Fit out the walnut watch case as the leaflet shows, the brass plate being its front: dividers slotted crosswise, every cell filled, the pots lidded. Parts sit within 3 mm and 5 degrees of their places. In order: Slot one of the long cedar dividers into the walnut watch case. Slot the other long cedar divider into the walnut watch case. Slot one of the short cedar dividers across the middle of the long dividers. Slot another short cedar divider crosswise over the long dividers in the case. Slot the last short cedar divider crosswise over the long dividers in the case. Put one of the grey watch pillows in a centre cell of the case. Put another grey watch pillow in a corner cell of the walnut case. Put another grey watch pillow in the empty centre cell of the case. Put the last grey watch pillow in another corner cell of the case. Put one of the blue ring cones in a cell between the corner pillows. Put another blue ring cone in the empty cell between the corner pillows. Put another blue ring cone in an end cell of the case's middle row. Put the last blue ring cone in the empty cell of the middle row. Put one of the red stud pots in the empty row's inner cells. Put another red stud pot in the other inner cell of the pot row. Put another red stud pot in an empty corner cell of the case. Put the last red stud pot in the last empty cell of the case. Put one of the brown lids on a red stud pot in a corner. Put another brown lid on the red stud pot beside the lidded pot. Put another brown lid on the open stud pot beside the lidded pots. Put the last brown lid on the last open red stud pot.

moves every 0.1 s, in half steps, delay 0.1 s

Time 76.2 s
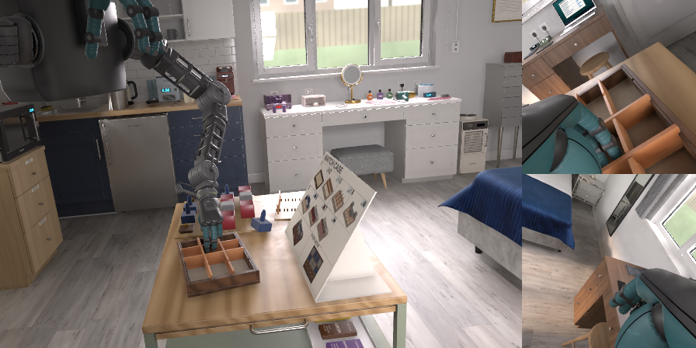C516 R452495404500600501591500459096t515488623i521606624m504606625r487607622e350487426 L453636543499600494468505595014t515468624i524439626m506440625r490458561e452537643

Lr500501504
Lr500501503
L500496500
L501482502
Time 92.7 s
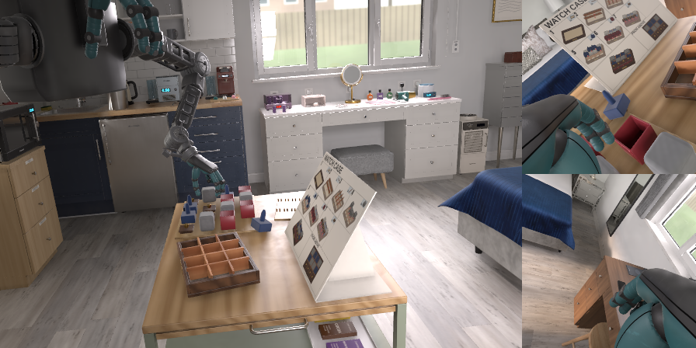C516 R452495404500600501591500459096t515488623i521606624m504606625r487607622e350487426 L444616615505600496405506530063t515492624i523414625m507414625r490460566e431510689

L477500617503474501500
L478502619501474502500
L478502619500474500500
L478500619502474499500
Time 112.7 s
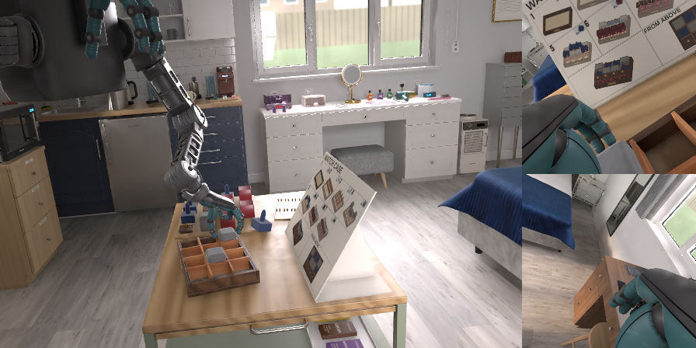C516 R452495404500600501591500459096t515488623i521606624m504606625r487607622e350487426 L464631556505600503405506469057t515489625i524417625m507417625r490459563e430556633

L500498500
L500492500r500500501
L500472500e511492508
L499452507e517488518
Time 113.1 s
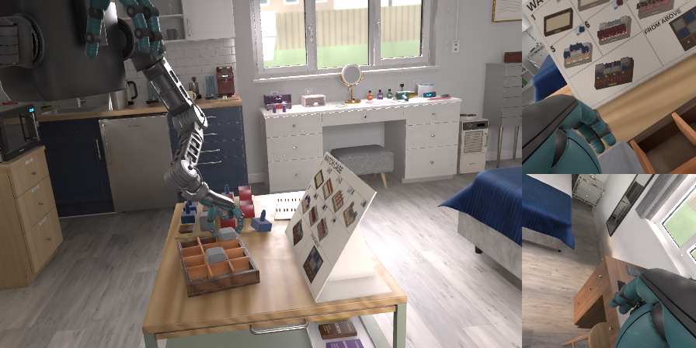C516 R452495404500600501591500459096t515488623i521606624m504606625r487607622e350487426 L464630556505600503405506469056t515489625i524417625m507417625r490460566e430556633

L498444533500504500500
L495452566501508502500
L491472596501510502500
L490488608500508500500
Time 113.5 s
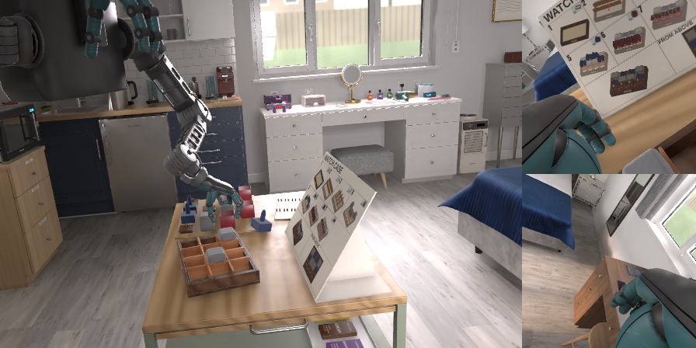C516 R452495404500600501591500459096t515488623i521606624m504606625r487607622e350487426 L464619565505600502404505473056t515489625i524417625m507417625r490460566e433552642

L490498612500508500500
L490500612500508500500e498436601
L490500612500508500500e500428596
L489500613500508500500
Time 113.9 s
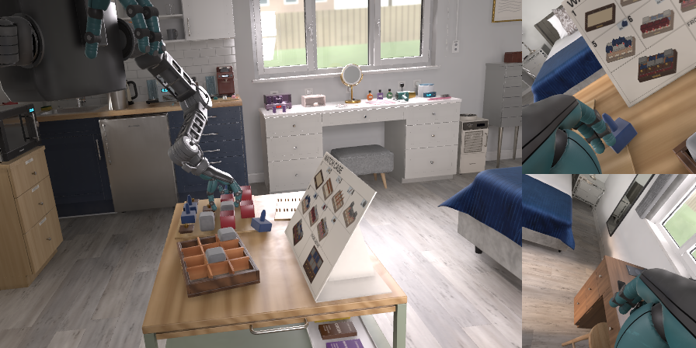C516 R452495404500600501591500459096t515488623i521606624m504606625r487607622e350487426 L462618587506600502402506479056t515489625i524417625m507417625r490460566e432542663

L489500613498510501500
L489500613498508501500
L490498612500508500500
L490502603500508500500
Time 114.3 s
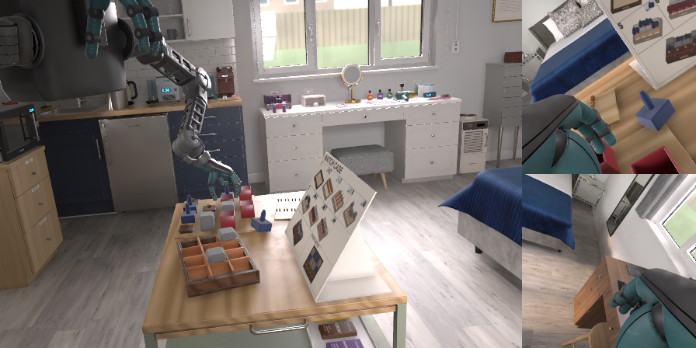C516 R452495404500600501591500459096t515488623i521606624m504606625r487607622e350487426 L460617610506600501401506485056t515489625i524417625m507417625r490460566e431525681

L492514577500508500500
L496524548500506500500
L498520517
L499510507
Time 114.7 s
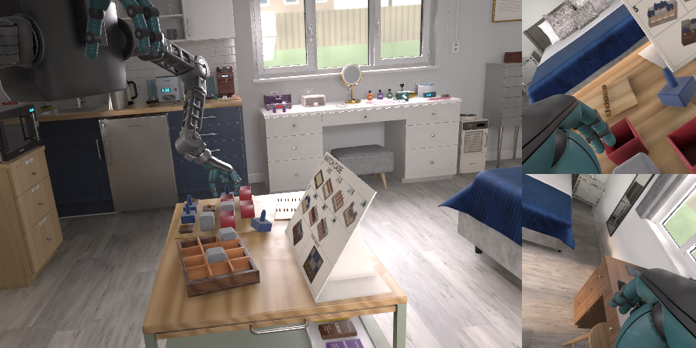C516 R452495404500600501591500459096t515488623i521606624m504606625r487607622e350487426 L459620623506600500401506490056t515489625i524417625m507417625r490460566e430514688

hold
L500500500
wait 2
L501510488
L502522478
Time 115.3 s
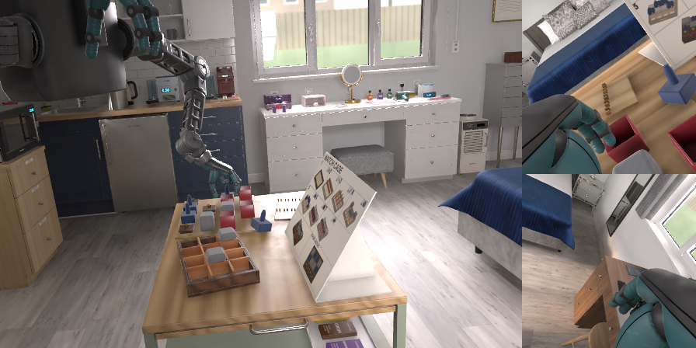C516 R452495404500600501591500459096t515488623i521606624m504606625r487607622e350487426 L459621624506600500401506490056t515489625i524417625m507417625r490460566e430514688

L502530478
L501530490
L502530499
L500528500e503516489
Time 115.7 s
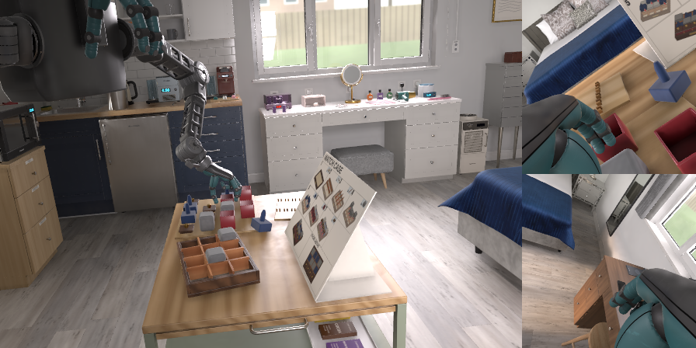C516 R452495404500600501591500459096t515488623i521606624m504606625r487607622e350487426 L459626621506600501401506490056t515489625i524417625m507417625r490460566e429519686

L499518498
hold
hold
L498500501
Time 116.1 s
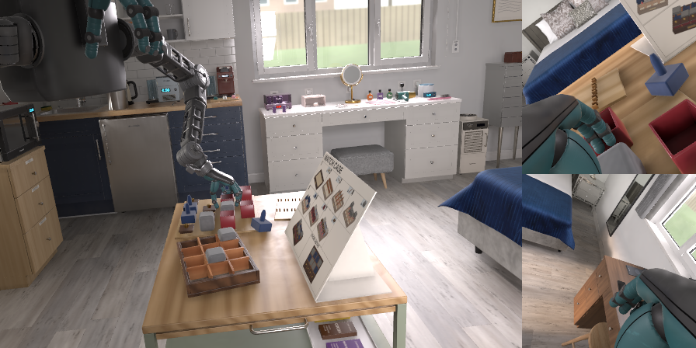C516 R452495404500600501591500459096t515488623i521606624m504606625r487607622e350487426 L459630621506600500401506490056t515489625i524417625m507417625r490460566e429522684

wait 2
Lt500495500i500505500m500505500
hold
Li500505500m500505500
Lt500496500i500505500m500505500
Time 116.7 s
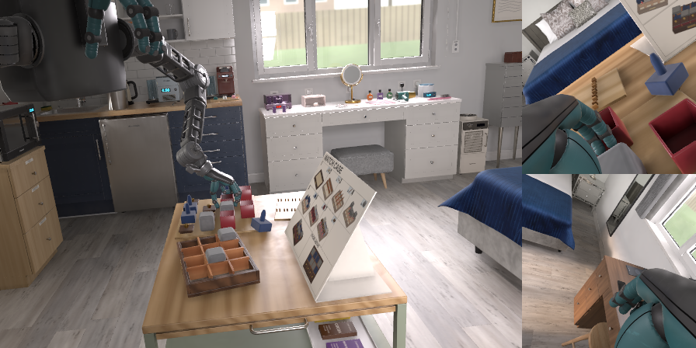C516 R452495404500600501591500459096t515488623i521606624m504606625r487607622e350487426 L459630621506600500401506490049t515485625i524421625m506421625r490460566e429522684

Lt500501500i500502500m500501500
Lt500496499m500502499
Lt500491499i499503500m500503499r500500498
Lt501487498i499505499m500505499r500500497
L500496500
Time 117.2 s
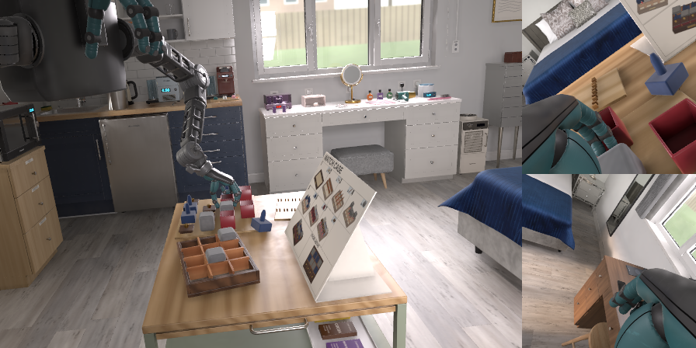C516 R452495404500600501591500459096t515488623i521606624m504606625r487607622e350487426 L459630621506600500401506490046t515484624i524423626m507423625r490460565e429522684

L500476500t501488499i500507499m500507499r500500497
L500448500r500500497
L502420495500498500500
L502406483500496500500r500500497
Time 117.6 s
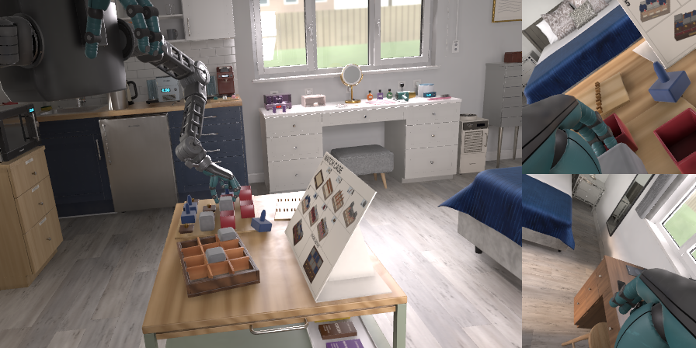C516 R452495404500600501591500459096t515488623i521606624m504606625r487607622e350487426 L459623620506600500401506490045t515484625i524424625m507423625r490459561e430519686

L501424447500494500500
L498454412500492500500
L495482387500492500500t501487498r500499498
L495494382501494502500e511598428
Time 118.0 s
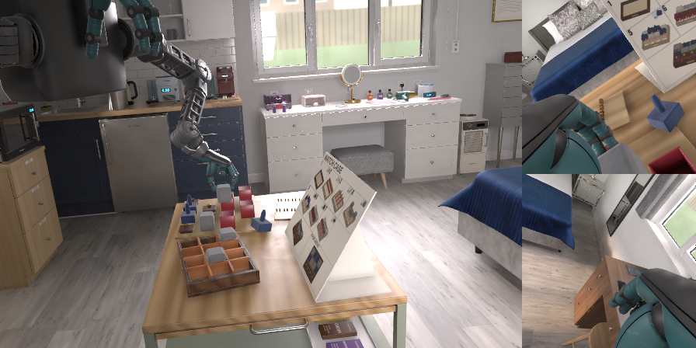C516 R452495404500600501591500459096t515488623i521606624m504606625r487607622e350487426 L459610608506600500401506485045t515484625i524424625m507424625r490459559e431518685

L499498385500494500500e511594416
L499498385500494500500t501488498r500499499e508588407
L496498384500494500500e503584401
L496498384500494500500e502576394
